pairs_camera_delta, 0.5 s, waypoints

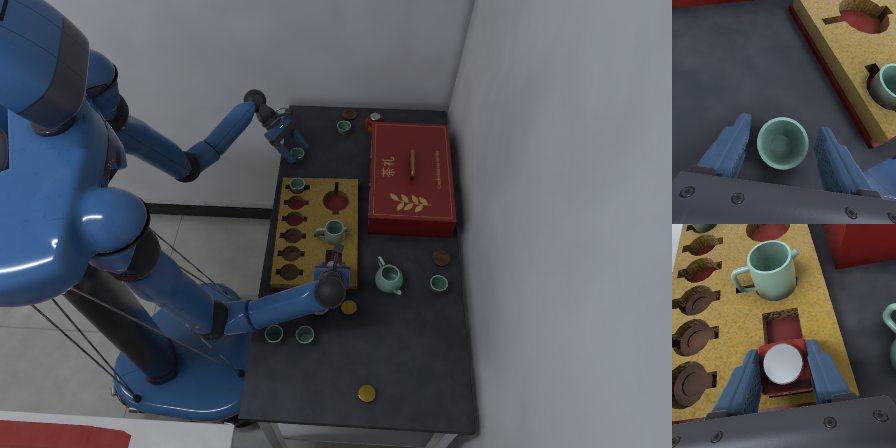R -8 125 1422, 3 -18 98, 100 2 -2, 47. L -134 -249 1717, 60 71 37, -53 70 -48, 68. Base. Camera 1313, -1 -57 -82

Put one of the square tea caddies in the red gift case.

R: position x=+0 y=+0 z=+0 rotation rx=+0.1 ry=+0.0 rz=+0.0 grip=+15 | L: position x=-1 y=+0 z=+0 grip=-37 | base forward=+0 left=+0 turn_left=+0.0
